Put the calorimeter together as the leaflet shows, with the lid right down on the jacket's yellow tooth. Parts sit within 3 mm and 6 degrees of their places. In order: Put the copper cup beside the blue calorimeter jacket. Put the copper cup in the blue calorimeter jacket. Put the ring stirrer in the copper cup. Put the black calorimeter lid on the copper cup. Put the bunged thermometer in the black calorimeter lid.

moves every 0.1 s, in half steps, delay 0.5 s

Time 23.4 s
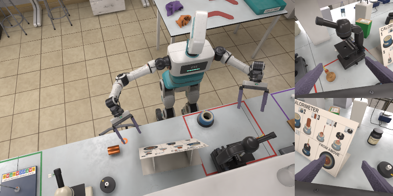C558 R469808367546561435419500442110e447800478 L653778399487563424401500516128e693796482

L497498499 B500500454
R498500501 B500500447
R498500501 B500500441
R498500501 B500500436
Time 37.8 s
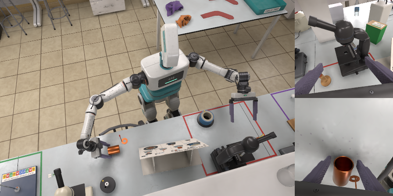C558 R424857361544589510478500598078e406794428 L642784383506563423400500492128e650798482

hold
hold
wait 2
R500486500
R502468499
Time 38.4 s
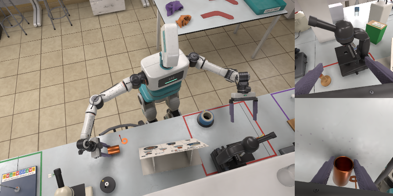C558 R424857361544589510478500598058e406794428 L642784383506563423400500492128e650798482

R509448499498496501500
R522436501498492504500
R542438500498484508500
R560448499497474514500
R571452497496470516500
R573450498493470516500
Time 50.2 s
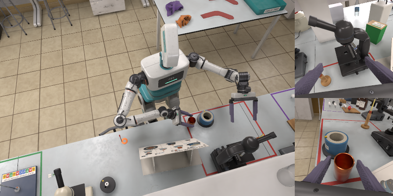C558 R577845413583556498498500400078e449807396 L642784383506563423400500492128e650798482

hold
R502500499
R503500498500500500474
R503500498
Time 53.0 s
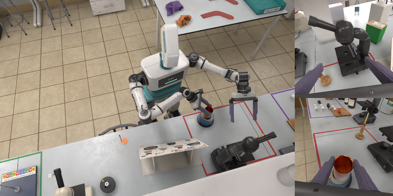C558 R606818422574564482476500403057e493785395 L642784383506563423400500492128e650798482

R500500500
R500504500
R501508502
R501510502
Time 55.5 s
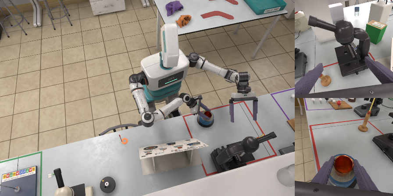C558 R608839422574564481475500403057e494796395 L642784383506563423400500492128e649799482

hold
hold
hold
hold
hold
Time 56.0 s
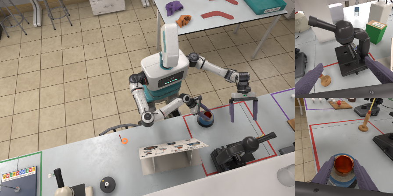C558 R608840422575564481475500403057e494797395 L642784383506563423400500492128e649799482

R496486500
R487472501
R468462493
R449462484
R427470471501502502500
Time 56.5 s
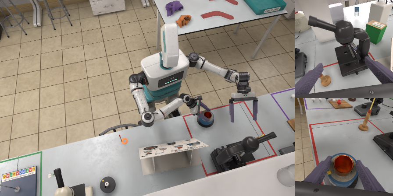C558 R608840422574565481475500403076e494796395 L642784383506563423400500492128e649799482

R412482462500502504500e407482488
R404488457501502506500e394480494
R403488455e388484504
R403490458500502504500
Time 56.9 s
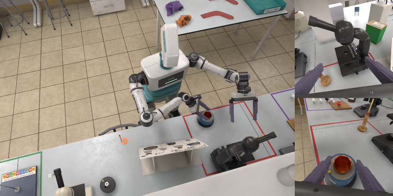C558 R605835422574565481475500403076e491794394 L642784383506563423400500492128e649799482

R403490458500502504504
R402490461503502505500
R400490462502502503508e386494543
R400490465500504504500
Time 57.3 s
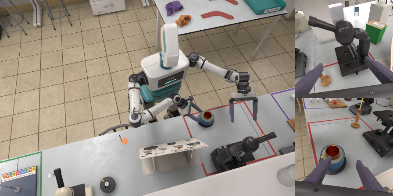C558 R587830414572566481474500403076e472790391 L642784383506563423400500493128e650799482

R399490467500504504508
R400490469500504504500
R398490470502506503507
R397492473502506503500
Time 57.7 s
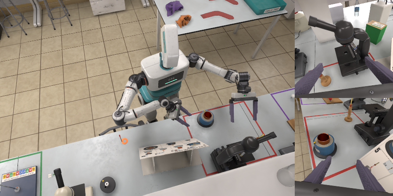C558 R565827405570568480473500404076e446789396 L642784383506563423400500493128e649799481

R397492476499506503506
R395492477499506503500
R394494479502506503504
R395494481
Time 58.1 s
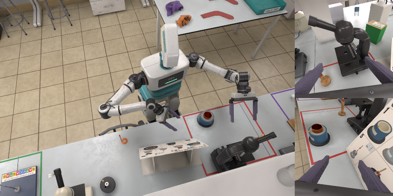C558 R543825398568570479470500405090e423789409 L642784383506563423400500493128e650799482

R395496481501504502503e463512590
R395496481499504503500e475518587
R395498484499504503500e482518579
R396498485e486514574
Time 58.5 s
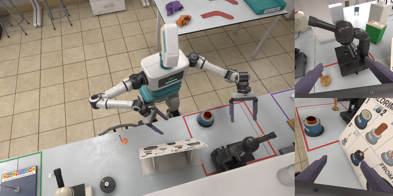C558 R521823393566571476466500406103e405791430 L642784383506563423400500493128e650799482

R394500486501502502500e491514563
R394500486501502502500e496514551
R395502488501502502500e498514543
R395502488e499508533
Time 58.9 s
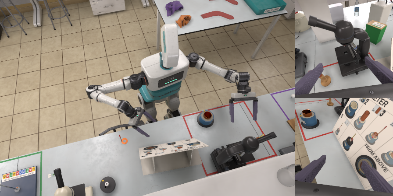C558 R498822389565571474463500407110e397794451 L642784383506563423400500493128e649799482

R395500488501502502500e500508523
R400500488
R409502489498502501500
R430504493
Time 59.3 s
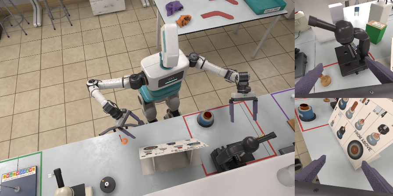C558 R474821386564572473461500408110e395797465 L642784383506563423400500493128e650799482

R457500495501502502500
R482500497
R495500499
hold
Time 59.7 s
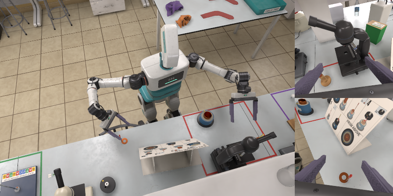C558 R452821383564572473460500408110e395799471 L642783383506563423400500493128e649799481

hold
R505508497500500500487
R510518494500500500460
R516534492500500500460
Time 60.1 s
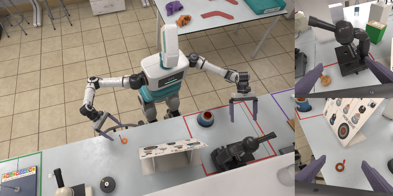C558 R441822382564572472459500409110e395799472 L642784383506563423400500493128e649799481

R520544490500500500460e501508502
R522546489500500500460e501510502
R519542489500500500471
R514532492
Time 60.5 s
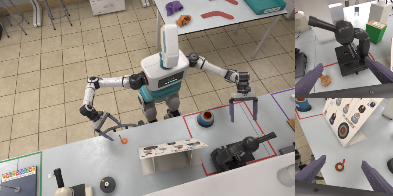C558 R441822382563572472459500409110e395799472 L642784383506563423400500492128e649799481

R511520496
R506510499
hold
hold
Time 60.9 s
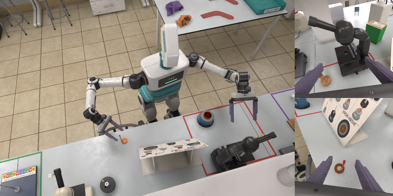C558 R445831380564572472459500409070e395800472 L642784383506563423400500492128e650799482

R500500500500500500460
hold
hold
hold
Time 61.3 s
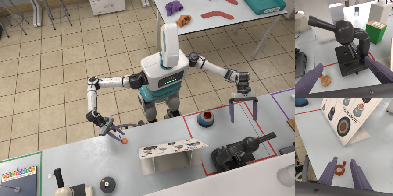C558 R448836379563572472460500409041e395800471 L642784383506563423400500492128e650799482

hold
hold
hold
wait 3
R502486499
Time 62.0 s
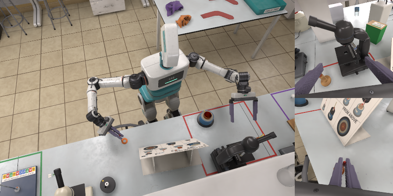C558 R448836379563572472460500409007e395800471 L642784383506563423400500492128e650799482

R507472500
R527468507
R551472511
R577476517500498500500e499502491
R593480519
R601482521499498498500
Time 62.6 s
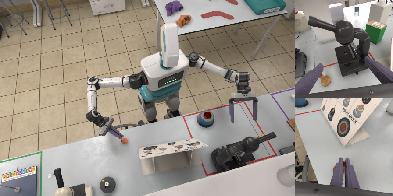C558 R448834379563572472459500409007e395800471 L642784383506563423400500492128e650799482

R602482523499496498500
R602482523
R601482521e505492446
R599482522499496498500e510494436
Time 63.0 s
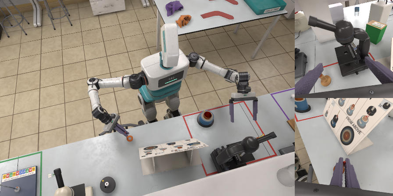C558 R461828381563572472460500408007e395799469 L642784383506563423400500492128e650799482

R599482522
R599482522
R600484524502498499500
R602484523502496499500
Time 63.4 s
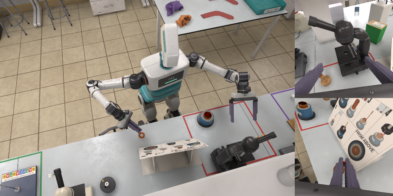C558 R483824386564572473462500408007e395796462 L642784383506563423400500492128e650799482

R602484523
R601484526499496498500
R600484527e572476406
R599484525501496497500e585472412
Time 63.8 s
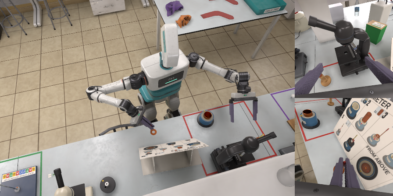C558 R505821391564572474463499407007e398794446 L642784383506563423400500492128e649799482

R600482524e595470417
R601484526500498500500e602466425
R601484526500498500500
R600484527499496498500
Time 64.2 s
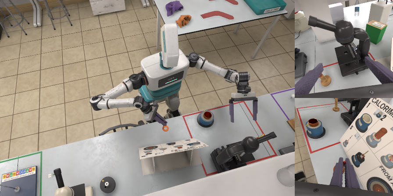C558 R528817396565572476466500406007e410789423 L642784383506563423400500492128e649799482

R600484527
R599484525499498498500
R599484525500498500500e608470482
R596484524502496499500e600474492
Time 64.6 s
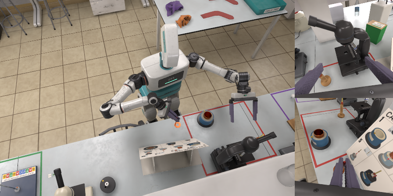C558 R550814402565572478468500405007e430783405 L642784383506563423400500492128e649799482

R589484524e588478499
R564488518499498498500
R540492509
R518496503
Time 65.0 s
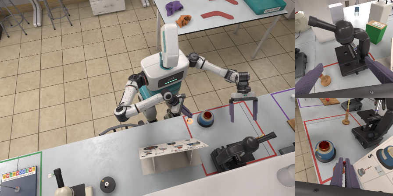C558 R571811407566572479470500405007e455776395 L642784383506563423400500492128e649799482

hold
hold
hold
hold
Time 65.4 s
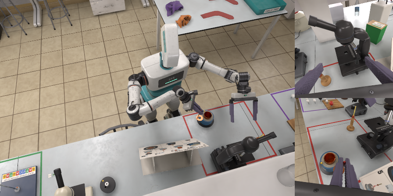C558 R588808411566572480471500404007e475771395 L642784383506563423400500492128e649799482

R510502506
R524502513
R545504524500498500500
R561504531
R559506532
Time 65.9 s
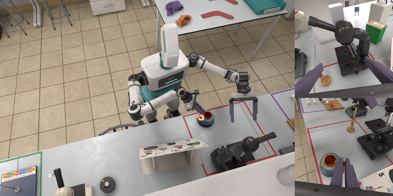C558 R590808412566572480471500404007e477771395 L642784383506563423400500492128e649799482

R546508526
R525510515
R509514507
R503514501
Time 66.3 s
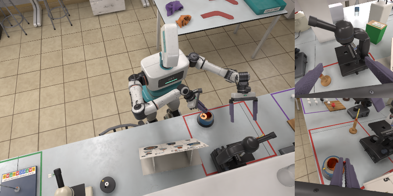C558 R597809415566572481472500404007e483770396 L642784383506563423400500492128e649799482

R500514500
R498512501
R500508500
R500504500
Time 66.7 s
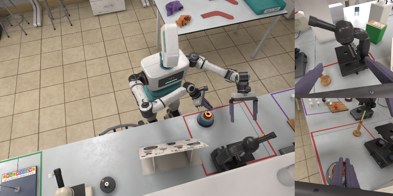C558 R605811420566572481472500404007e494770398 L642784383506563423400500492128e649799482

hold
hold
hold
R500512500
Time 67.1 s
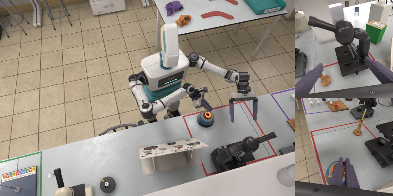C558 R605814420567572481472500404007e494772398 L642784383506563423400500492128e649799482

R500526500
R500544500
R499556498e499522494
R498558501
R498554501
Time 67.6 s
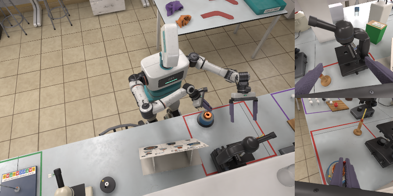C558 R605814420567572481472500404007e494772398 L642784383506563423400500492128e649799482

R500540500
R500526500500500500523
hold
hold
